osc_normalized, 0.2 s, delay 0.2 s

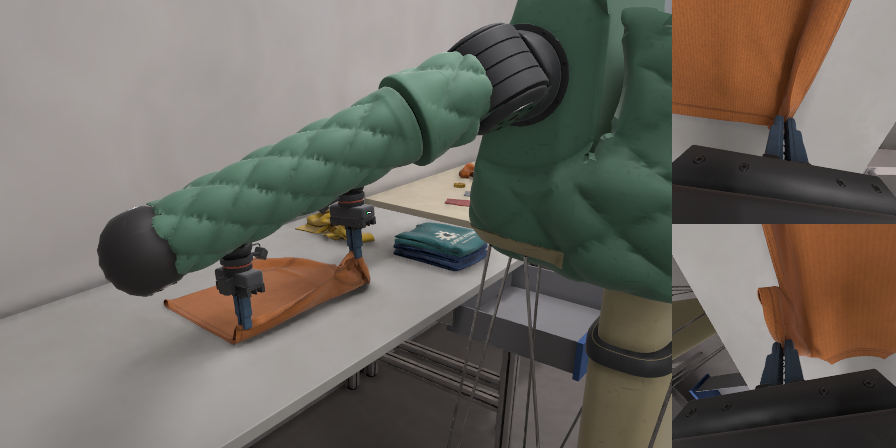R 555 -48 923, -14 1 -99, 99 -6 -14, 4. L 596 286 847, -13 0 -99, -99 6 13, 4. Base. Camera -353 1113 1473, 61 -73 -31, -77 -64 0

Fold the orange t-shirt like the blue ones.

[0.153, -0.016, 0.016, -0.007, 0.041, 0.000, 0.93, 0.051, -0.004, 0.011, 0.000, 0.038, 0.001, 0.93, 0.000, 0.000, 0.000]
